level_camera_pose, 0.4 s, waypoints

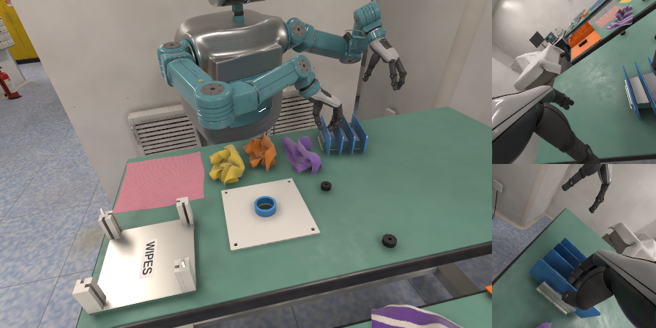R 229 435 807, 0 100 0, 100 0 -6, 15, tips 15 32 124, 21 62 126, 4 62 125. L 435 344 924, 0 100 0, -56 0 83, 96, tips 15 12 123, 21 -106 124, 4 -106 125. Base. Camera 503, -5 57 82, 100 8 0
R557609452500600500600500494015t500500500i500500500m500500500 L609586481500600500444500583096t500500500i500500500m500500500 B500500500

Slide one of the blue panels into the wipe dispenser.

R557609452500600500600500494005t500505500i500494500m500495500
